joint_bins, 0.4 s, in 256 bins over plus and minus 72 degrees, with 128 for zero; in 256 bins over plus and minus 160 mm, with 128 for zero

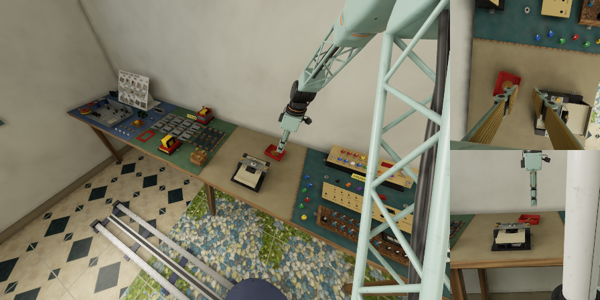R joints -19 40 103 0 35 110, 769 257 157, 2 1 -100, -100 1 -2, 43. Torso joints 152. Camera 51 248 782, 61 33 -72, 48 -88 0

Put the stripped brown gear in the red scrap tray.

128 126 133 128 125 128 87 128
